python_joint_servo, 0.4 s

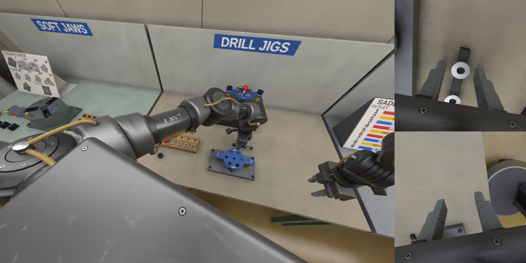R joints 101 45 -120 119 -66 -4 57, 440 -310 169, 0 0 -100, -97 -25 0, 42. L joints 76 -15 -123 36 -60 15 73, 590 6 24, 1 0 -100, 97 25 0, 42. Torso joints 825. Base. Head 28 54. Camera 115 34 711, 52 28 -81, 47 -88 0
right.servo_j([1.759, 0.777, -2.099, 2.084, -1.159, -0.069, 1.002])
right.gripper.move(0.042)
left.servo_j([1.333, -0.255, -2.154, 0.635, -1.054, 0.256, 1.279])
left.gripper.move(0.042)
torso.move(0.825)
base.move(0.000, 0.000, 0.000)
head.move(0.488, 0.942)

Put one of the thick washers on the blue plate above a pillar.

left.servo_j([1.332, -0.256, -2.156, 0.630, -1.054, 0.258, 1.277])
left.gripper.move(0.000)
